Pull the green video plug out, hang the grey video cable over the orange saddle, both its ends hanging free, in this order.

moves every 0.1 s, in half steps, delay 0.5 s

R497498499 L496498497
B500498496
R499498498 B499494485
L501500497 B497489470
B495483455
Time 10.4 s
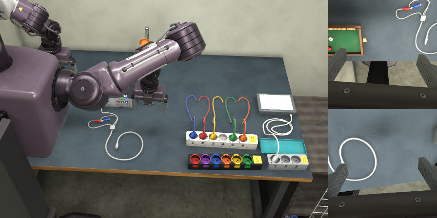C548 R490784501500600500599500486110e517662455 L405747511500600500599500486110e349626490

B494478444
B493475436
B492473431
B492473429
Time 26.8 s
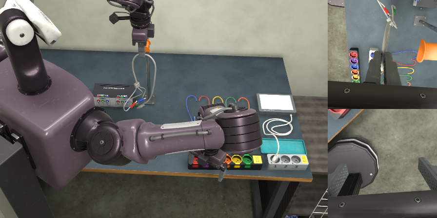C548 R540784430500600500581500441110e543662376 L485716508500600499506501600005e408635499

hold
L493500500
hold
hold
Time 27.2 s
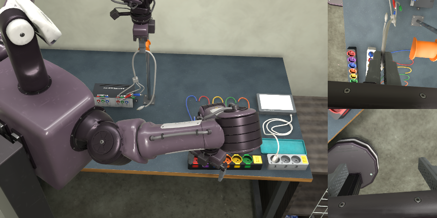C548 R540784430500600500581500441110e543662376 L485715510500600499505501600005e409634498

hold
hold
hold
hold
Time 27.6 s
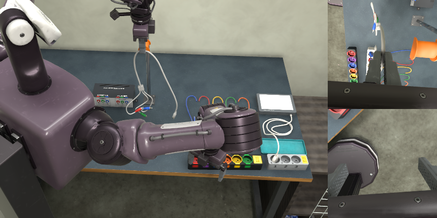C548 R540784430500600500581500441110e543662376 L485715510500600499505501600005e409634498

hold
hold
hold
hold
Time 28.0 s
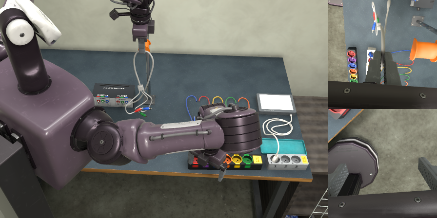C548 R540784430500600500581500441110e543662376 L484715510500600499505501600005e409634498

hold
hold
hold
hold
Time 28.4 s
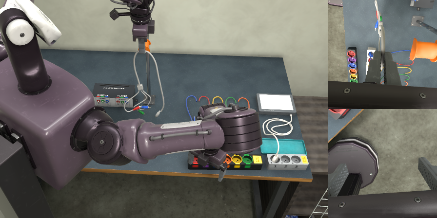C548 R540784430500600500581500441110e543662376 L485715510500600499505501600005e409634498

hold
L496500507
L495500521
L496502538
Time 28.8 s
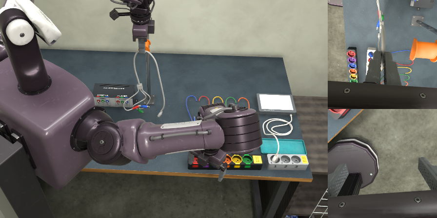C548 R540784430500600500581500441110e543662376 L485715510500600499505501600005e409634498

L496504553
L495506557503500499500
L495506557
L495510550
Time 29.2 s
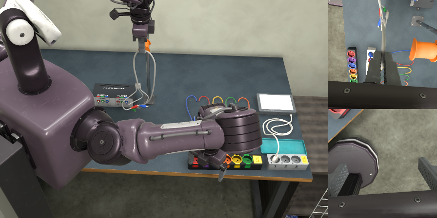C548 R540784430500600500581500441110e543662376 L484715511500600499505501600005e409635498

L495516540
L496520524
L497522512
L495520504
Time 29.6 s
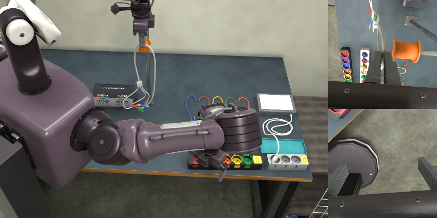C548 R540784430500600500581500441110e543662376 L484716521500600500505500600005e410636499

L494516501
L494516501
hold
hold
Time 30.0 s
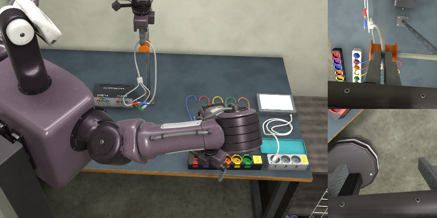C548 R540784430500600500581500441110e543662376 L484720530500600500505500600005e413639500

hold
hold
hold
hold
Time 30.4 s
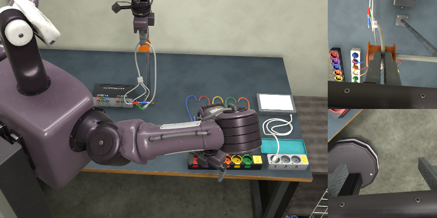C548 R540784430500600500581500441110e543662376 L484722531501600501505499600005e412640502

L494518501501500503510
L494518501501500503509
hold
hold
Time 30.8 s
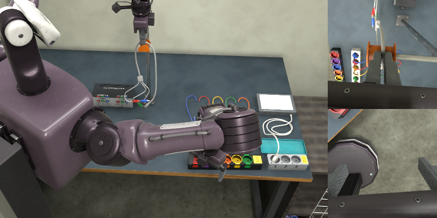C548 R540784430500600500581500441110e543662377 L484722531501600500505500600005e413640501

hold
L495518497
L495514497
L495504497
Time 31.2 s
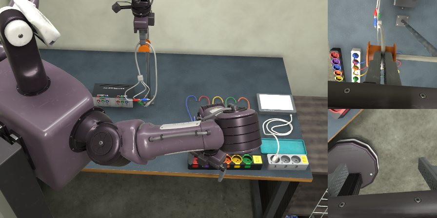C548 R540784430500600500581500441110e543662377 L484722531501600500505500600005e413640501

L495488497
L491462496
L477442494501500498517
L448452487
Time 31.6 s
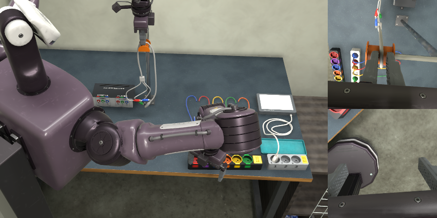C548 R540784430500600500581500441110e543662377 L484722531501600501505499600012e413640501

L419472481500500500536
L400486481
L395496480500500500540
L401500479499500502534
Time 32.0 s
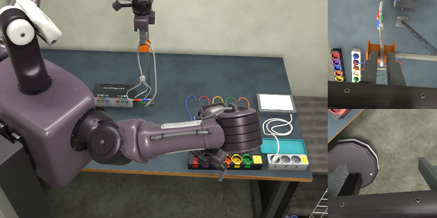C548 R541784430499600500581500441110e543662376 L484718531500600500505500600014e413639500

L415498479499500502525
L441498484
L463500490
L483500496
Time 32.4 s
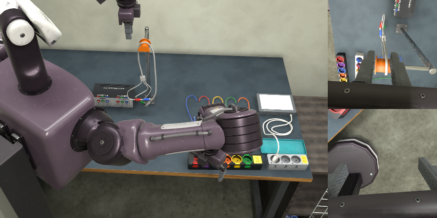C548 R540784430500600500581500441110e543662376 L469711528501600501505499600031e396632502

L494500498
hold
hold
hold
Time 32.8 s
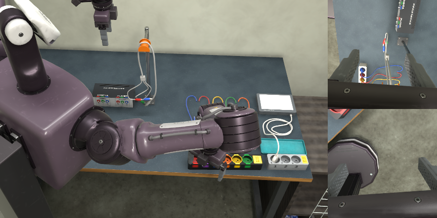C548 R540784430500600500581500441110e543662376 L451711524501600501505499600070e378632503

hold
hold
hold
hold
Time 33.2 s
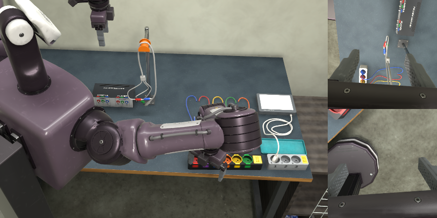C548 R540784430500600500581500441110e543662376 L450711524500600501505499600070e376632504

hold
hold
hold
hold
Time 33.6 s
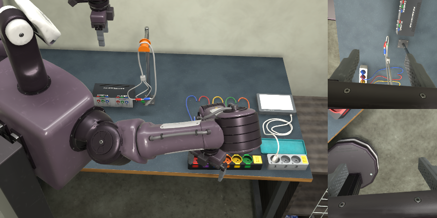C548 R540784430500600500581500441110e543662376 L449711523500600501505499600070e376632503

hold
hold
hold
hold
